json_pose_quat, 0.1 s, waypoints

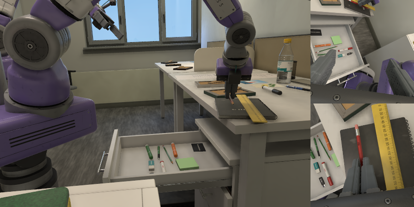R 486 -434 310, 46 25 -85, 47 -88 -1, 6. L 441 65 539, -10 -80 -59, -89 -19 41, 94. Camera -202 -703 466, 74 63 -25, 64 -77 -4
{"right": {"position": [0.486, -0.434, 0.310], "rotation": [0.070, -0.933, -0.234, -0.264], "gripper": 0.006}, "left": {"position": [0.441, 0.065, 0.539], "rotation": [0.408, 0.745, -0.490, 0.198], "gripper": 0.094}}

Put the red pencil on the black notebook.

{"right": {"position": [0.487, -0.436, 0.298], "rotation": [0.070, -0.931, -0.240, -0.265], "gripper": 0.000}}
